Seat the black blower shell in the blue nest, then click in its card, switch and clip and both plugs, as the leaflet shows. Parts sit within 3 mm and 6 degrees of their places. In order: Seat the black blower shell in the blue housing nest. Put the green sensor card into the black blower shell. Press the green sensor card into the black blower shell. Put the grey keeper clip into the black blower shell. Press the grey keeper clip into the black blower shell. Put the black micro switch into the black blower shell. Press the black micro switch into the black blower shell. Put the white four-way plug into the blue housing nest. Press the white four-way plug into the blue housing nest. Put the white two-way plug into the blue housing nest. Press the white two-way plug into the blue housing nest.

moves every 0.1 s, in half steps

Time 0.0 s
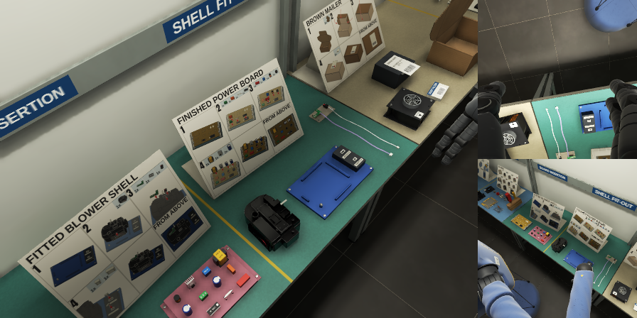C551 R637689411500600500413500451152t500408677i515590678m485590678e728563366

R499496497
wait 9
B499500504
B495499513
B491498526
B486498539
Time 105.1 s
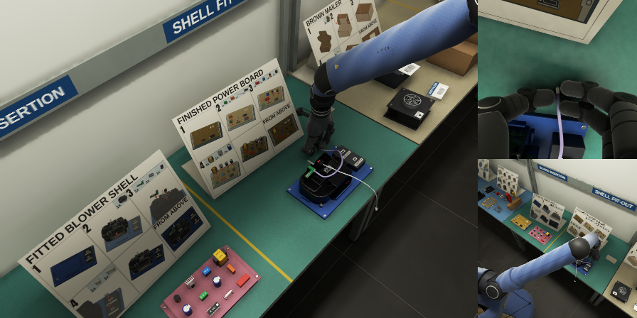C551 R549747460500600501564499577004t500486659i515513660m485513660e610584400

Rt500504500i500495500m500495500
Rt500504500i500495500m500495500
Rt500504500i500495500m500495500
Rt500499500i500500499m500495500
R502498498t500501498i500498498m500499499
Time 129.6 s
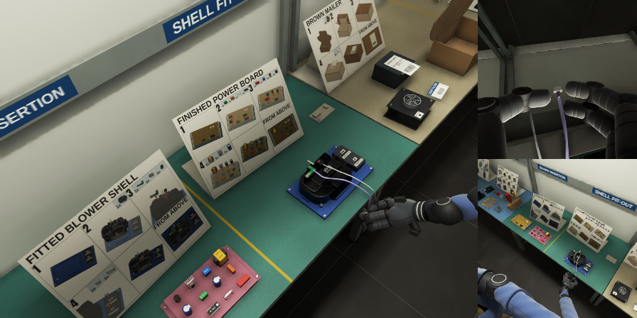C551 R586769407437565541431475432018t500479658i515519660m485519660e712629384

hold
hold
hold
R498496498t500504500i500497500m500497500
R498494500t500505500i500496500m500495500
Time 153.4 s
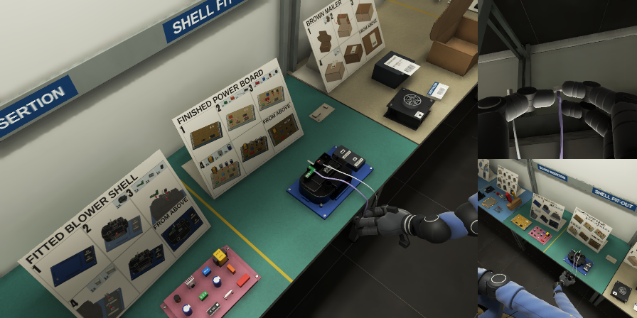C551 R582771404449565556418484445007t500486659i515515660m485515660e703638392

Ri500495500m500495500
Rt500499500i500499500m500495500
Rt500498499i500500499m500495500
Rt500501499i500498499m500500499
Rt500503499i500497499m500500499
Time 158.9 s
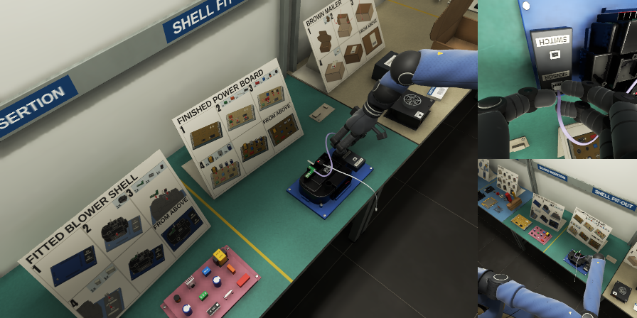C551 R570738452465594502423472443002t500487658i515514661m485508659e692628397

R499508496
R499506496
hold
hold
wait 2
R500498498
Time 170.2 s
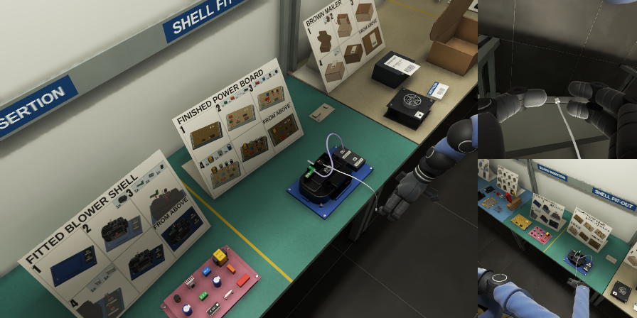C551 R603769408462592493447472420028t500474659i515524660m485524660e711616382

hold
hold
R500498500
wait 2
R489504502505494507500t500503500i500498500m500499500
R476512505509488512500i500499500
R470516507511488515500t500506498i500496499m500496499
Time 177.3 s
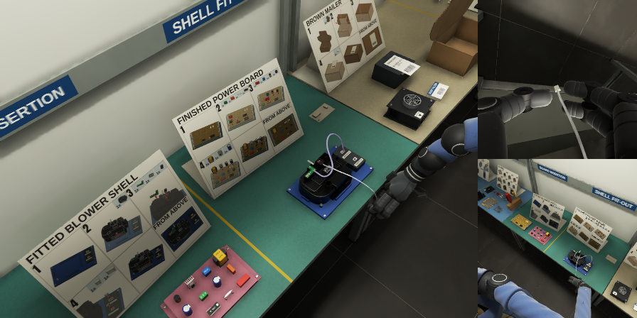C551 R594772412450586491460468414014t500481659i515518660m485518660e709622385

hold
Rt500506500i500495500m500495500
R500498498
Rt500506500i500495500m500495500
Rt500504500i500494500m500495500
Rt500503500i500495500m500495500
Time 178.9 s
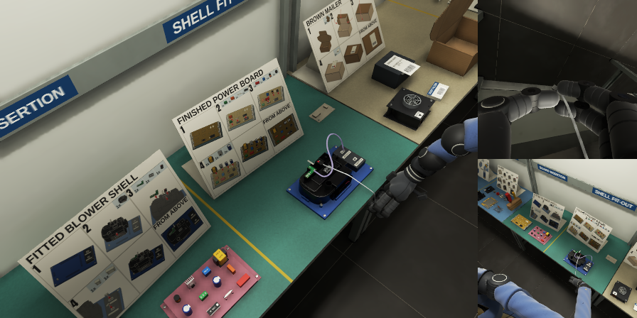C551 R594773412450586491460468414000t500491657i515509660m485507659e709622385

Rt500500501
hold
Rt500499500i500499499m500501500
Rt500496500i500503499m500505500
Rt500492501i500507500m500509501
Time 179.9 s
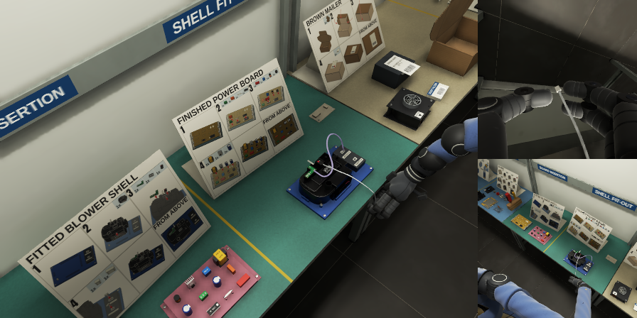C551 R594773412450586491460468414013t500482659i515517660m485517660e709622385

hold
hold
hold
hold
hold
R498498498
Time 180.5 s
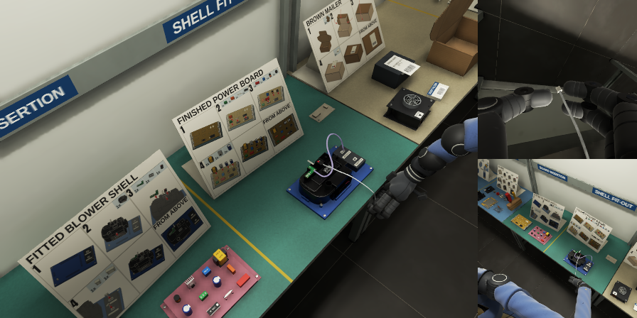C551 R594773412450586491460468414013t500482659i515517660m485517660e709622385

hold
hold
R500498498
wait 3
R499498496508504492500
R495498495518508484500
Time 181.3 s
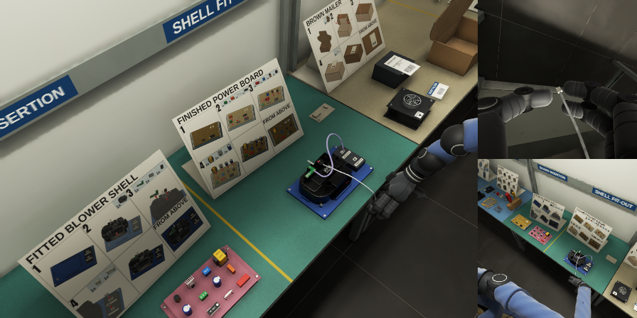C551 R594773412452587493459470414013t500482659i515517660m485517660e709622385

R494496492521510480500
R493496494519510482500
R497498497513508489500
R498498498
hold
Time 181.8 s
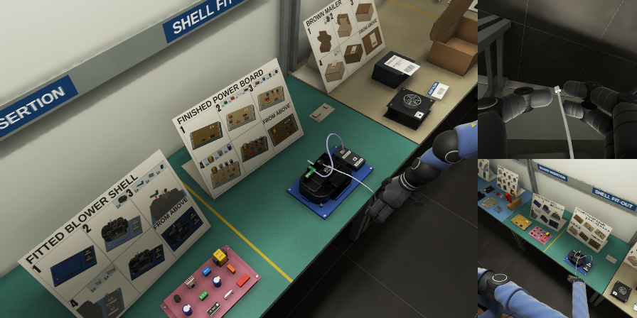C551 R593773412462592508450487414013t500482659i515517660m485517660e707623387

hold
hold
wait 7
R498498500
hold
R500498500
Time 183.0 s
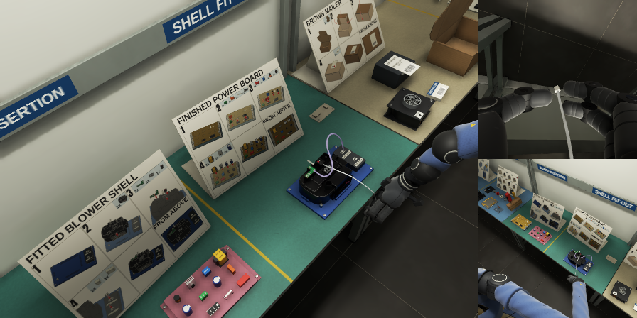C551 R592773412463592508450487414013t500482659i515517660m485517660e706623387

hold
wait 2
Rt500506500i500495500m500495500
hold
Rt500506500i500495500m500495500
Rt500504500i500495500m500495500
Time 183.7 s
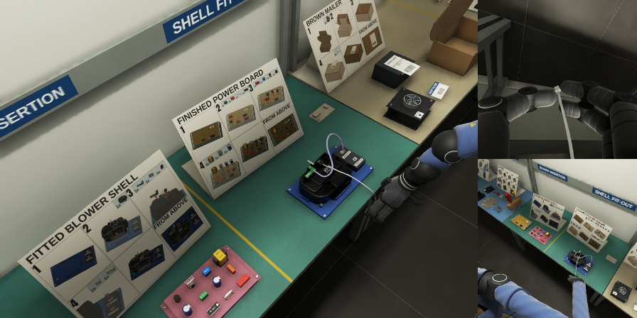C551 R593774412463592508450487414003t500487659i515513660m485513660e706623387

Rt500504500i500495500m500495500
Rt500504500i500495500m500495500
Rt500500498i500500499m500500499
Rt500501497i500499498m500500498
Ri500498497m500500498
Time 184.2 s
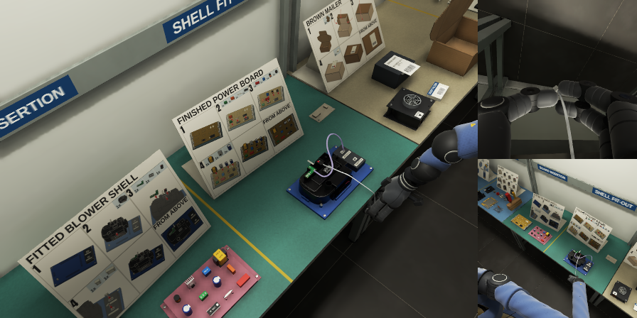C551 R593774412463592508450487414000t500489658i515510660m485509659e706623387

Rt500503498i500497498m500498499
Ri500497499
hold
Rt500501500
Rt500500501i500499500m500501501
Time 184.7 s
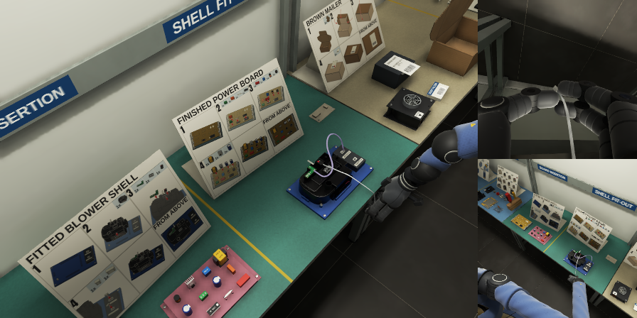C551 R593774412463592508450487414000t500491657i515510660m485507658e706623387

hold
hold
R506490493i500498499
R511482488
R518474486
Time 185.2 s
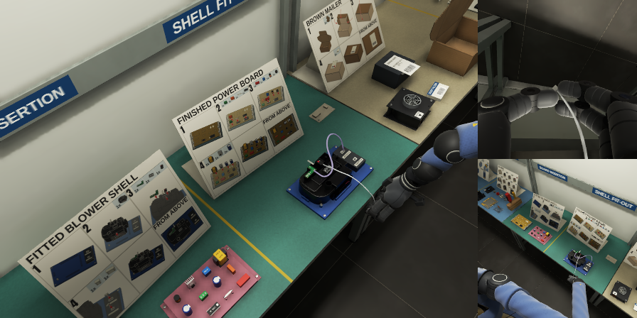C551 R594772411463592508450487414000t500490658i515510660m485508659e707622386

R520464486500502500500
R520446486498506502500e530472468
R517430488497512503500e540468458
R516422491497516503500
R513420497495520503500
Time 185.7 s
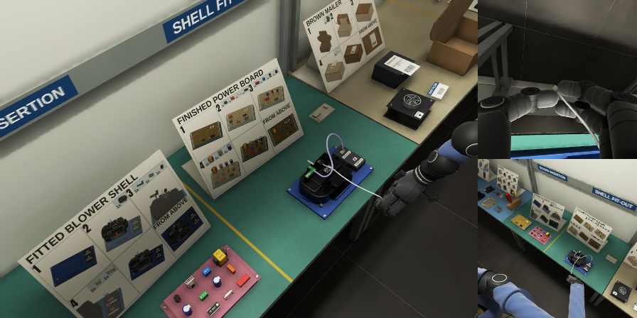C551 R598760408462592509445485418000t500490658i515510660m485508659e716613377

R510422502495526505500t500501499
R504424509494532507500t500502499
R499432514492534508500i500498499m500499500
R493440521492534508500i500497499
R487454532494534507500t500502499e508506494
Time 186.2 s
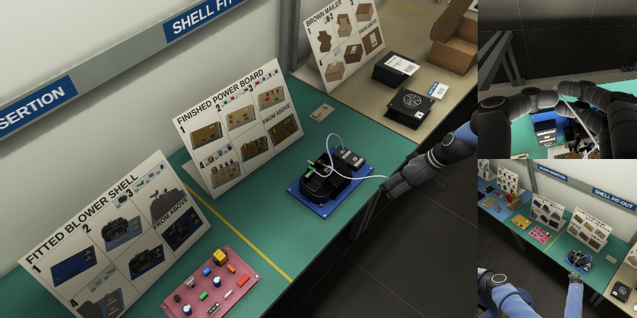C551 R599739412459590515425476439000t500491658i515510660m485507659e723606367

R479466538494534507500
R474470543494534507500
R474470543494534507500
R472470543494536507500
R471472545494534507500
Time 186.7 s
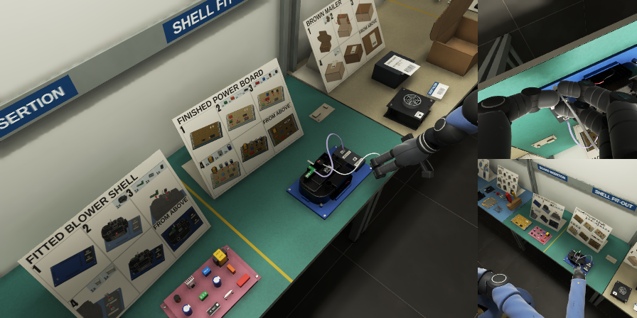C551 R593731423460589523411468467000t500491658i515509660m485507659e721609370

R464478549494530507500
R456486556495528505500m500499500
R452494559497524503500
R452500557499518504500
R462512542499512504500t500502499
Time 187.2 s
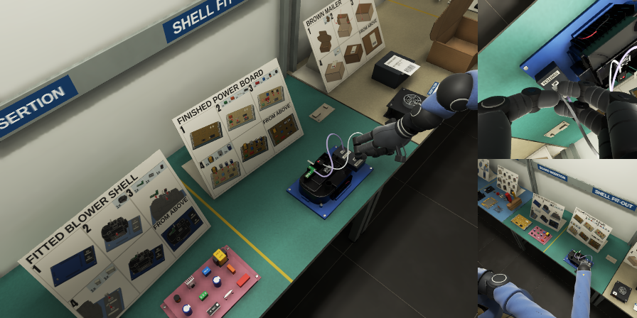C551 R583729437461588527408463489000t500491658i515509660m485506659e712617381

R473522527500510502500
R487526511e485528519
R497522503e494516509
R500510498t500501500
hold
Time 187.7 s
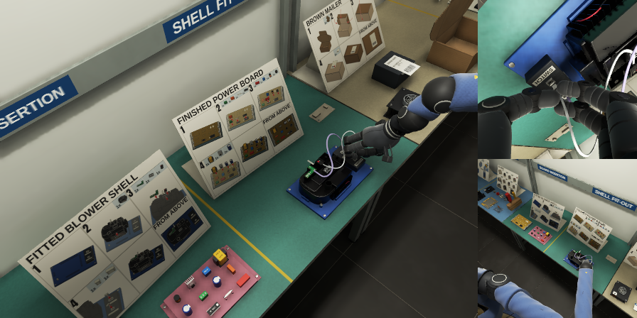C551 R578735443462588529408462494000t500492657i515509660m485506659e708622386

R501496496
hold
hold
R500500502501496494500
R501502506503494488500
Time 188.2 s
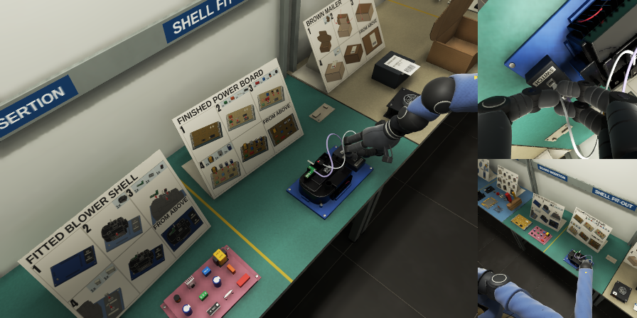C551 R578735443463588529407463493000t500492658i515509660m485506659e707622386

R499506506502496490500
R498506502501498494500
hold
R502498498
hold
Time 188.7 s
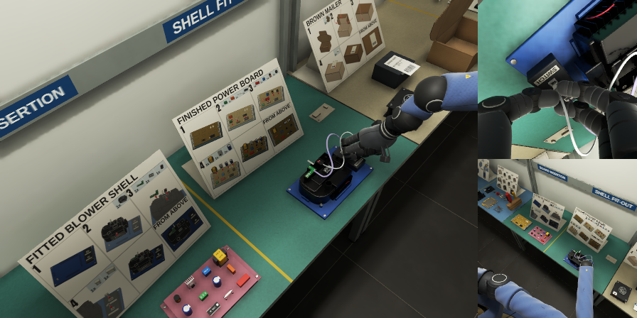C551 R578737444467590529406468491000t500492658i515509660m485506659e705624388

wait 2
R500498498
R499500496
R499502496498498500500
R500502498
R502502498498500498500
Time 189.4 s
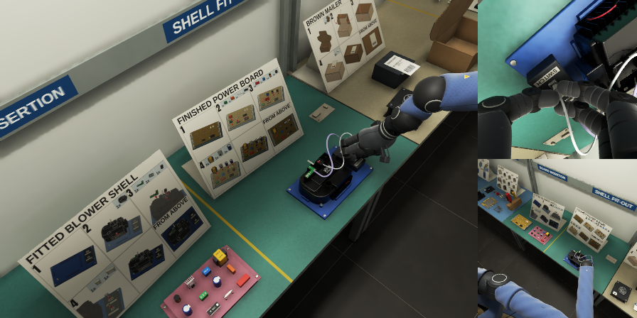C551 R578738444467590528406468490000t500492658i515509660m485506659e704624389

R503502497
hold
hold
R499502496497500497500
R499502496493500496500t500501499i500497499
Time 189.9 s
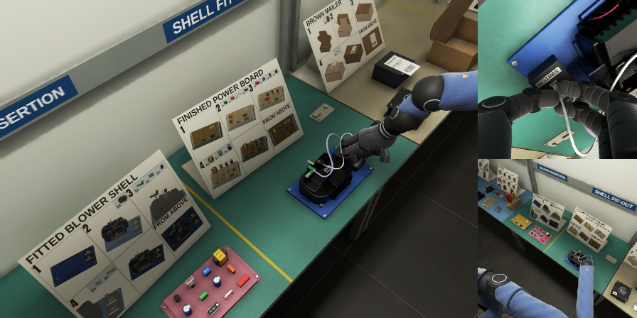C551 R578738444468591527405469491000t500492658i515509660m485507659e703625390

hold
hold
hold
R500498498t500501500i500498500
Rt500498500i500501500m500502500
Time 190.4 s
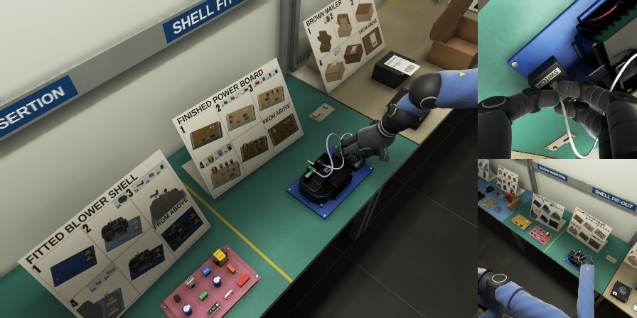C551 R578739444469592525405470492000t500492657i515509660m485506659e702625390

Rt500495501i500503500m500505500
Rt500494501i500504501m500506501
Rt500495501i500504501
hold
Rt500497501i500501500
hold
Rt500498501
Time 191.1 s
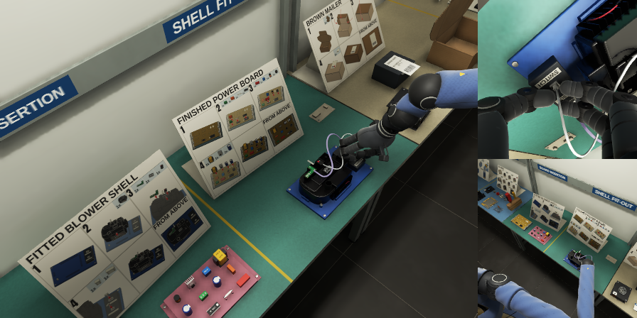C551 R578739444469592525405470492005t500486658i515513660m485512660e702625390

hold
R500496498500498500500t500494502i500505500m500505500
R500494498495488497500t500485502i500514500m500512500
R502490498492476492500t500485501i500516500
R504490501490472490500t500491501i500515500
R503490503488472491500t500497499i500504500
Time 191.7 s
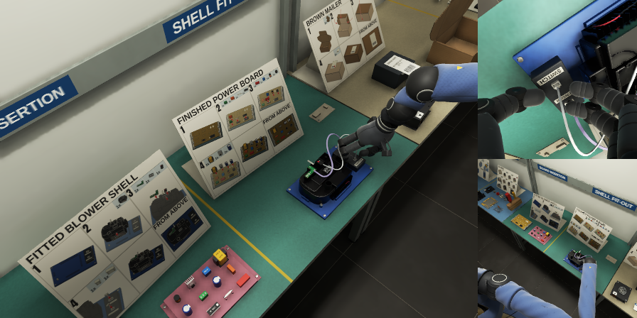C551 R578738444471594516406474480032t500471660i515527660m485523660e701626392

R504494501487472493500t500502499i500498500
R504496501487470493500t500503499i500496500
R505498503487472493500t500503500i500497500
R503498505487472495500
R502502502488472497500
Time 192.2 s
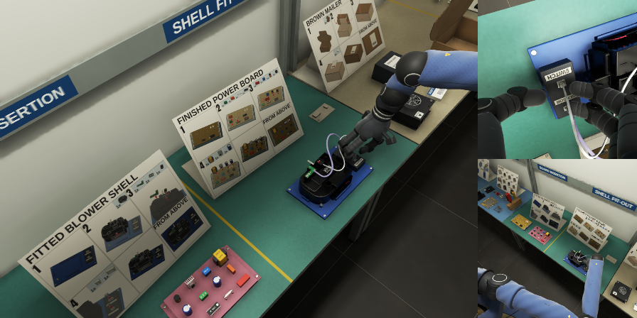C551 R580738444474597497412476458029t500474659i515525660m485524660e695631396

R502502502490472500500
R500502500493474505500
R500500500498476508500
R500496498501484506500
R502496498
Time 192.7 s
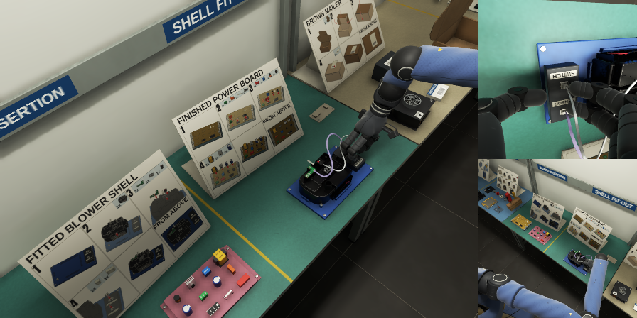C551 R579739445473595487425470441028t500474659i515525660m485524660e692633398

hold
hold
hold
hold
R504502499
R506506499
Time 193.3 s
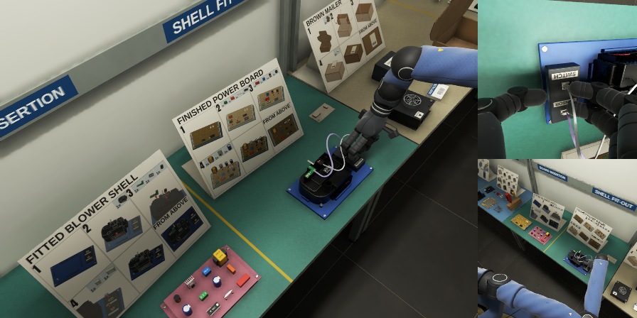C551 R580740445473595487425470441028t500474659i515525660m485524660e692633398

R508510502
R507510504502500498500
R507512504
R505516503i500495501
R505516503500500500500
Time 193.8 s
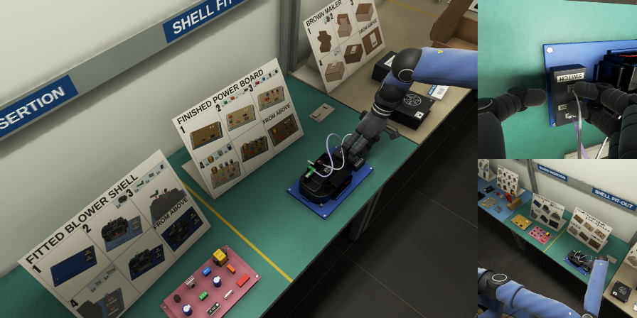C551 R581741446473595487425470441031t500474659i515531659m485524660e692633398

Ri500491501
Ri500490501
R502512500i500488501
Ri500487501
Ri500486501
R504510501i500485501
R502500500i500484501
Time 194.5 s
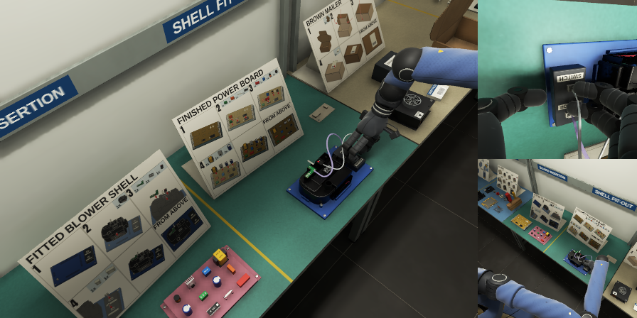C551 R581741446472595486425469441031t500474659i515530661m485524660e692633398

R498490498i500484500
R494488490i500484499
R489488487i500485497
R492490488i500488496
Ri500492495
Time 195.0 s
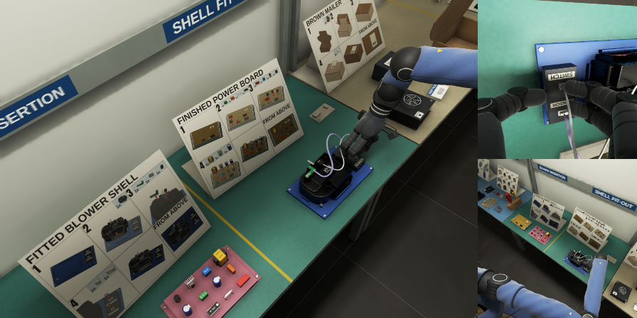C551 R579739444473595487425471441025t500474659i515518662m485524660e692633398

R503492497i500495495
Ri500497495
Ri500498496
Ri500502498
Ri500504499
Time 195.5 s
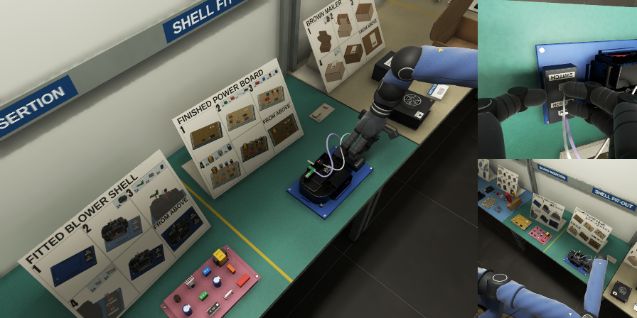C551 R579739444473595487425471441024t500474659i515516658m485524660e692632397

Ri500505500
Ri500506502
Ri500505503
hold
Rt500498500i500503501m500502500
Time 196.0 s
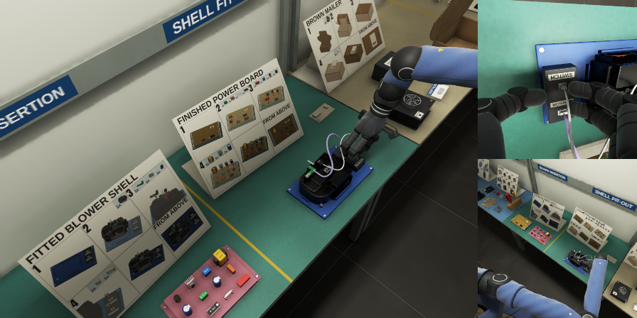C551 R579739444473595487425471441028t500474659i515524660m485524660e692632397

R513484489t500490501i500511500m500510500
R528466478502500498500t500489501i500512501m500511501e524480483
R545444465505500495500t500492501e539466472
R555434455508502492500i500504501m500504501e547458464
R557424456509502490500
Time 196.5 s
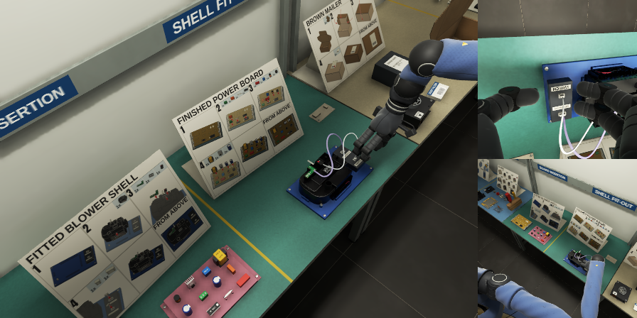C551 R588729438476597491423476441049t500463660i515535661m485535661e701625391

R552420463509500490500
R541430474506500493500e525458471
R532444485e514450475
R518466492498500498500e503462486
hold
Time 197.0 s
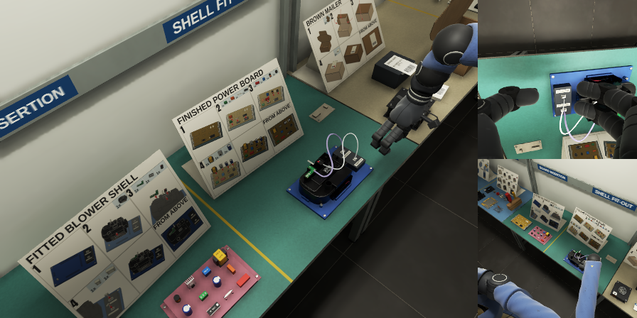C551 R598713432481598496422483440050t500463660i515535661m485535661e708613383

hold
R500498498500500500500
R501496496
hold
hold
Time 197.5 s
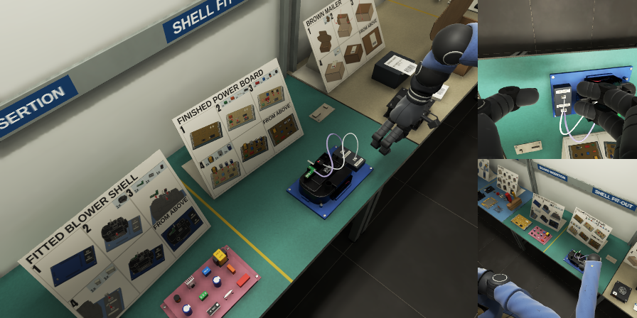C551 R598714432481598496422483440050t500463660i515535661m485535661e708612383

hold
hold
hold
hold
hold
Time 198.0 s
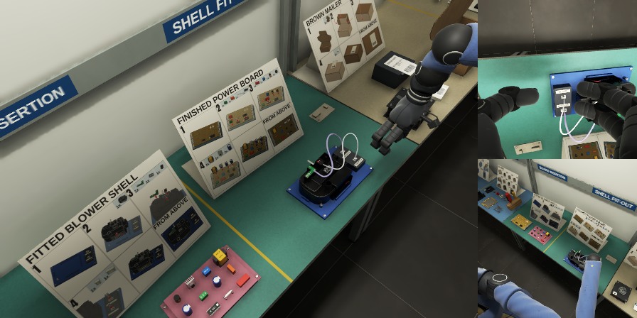C551 R598714432481598496422483440050t500463660i515535661m485535661e708612383

hold
hold
hold
hold
hold
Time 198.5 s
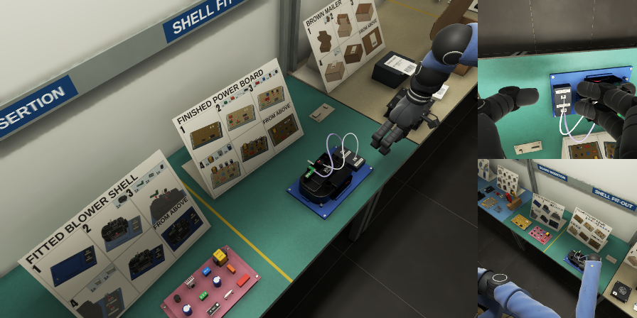C551 R598714432481598496422483440050t500463660i515535661m485535661e708612383

done
